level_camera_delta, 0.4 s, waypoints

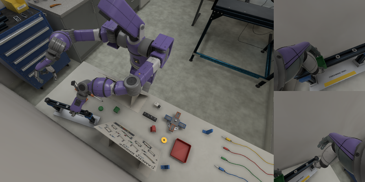R -525 660 477, -4 93 -36, -94 -15 -29, 54, tips 15 12 124, 24 81 125, 6 82 125, -10 40 66. L -411 862 374, -31 94 10, 31 0 95, 35, tips 15 -22 124, 24 -72 125, 6 -73 125, -10 -43 56. Base. Camera 1063, 1 85 52, 100 -1 0

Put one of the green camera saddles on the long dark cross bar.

R500500500500500500501t500500500i500500500m500500500r500500500 L500501500500500500504t500502500i500497500m500497500r500501500 B500500500
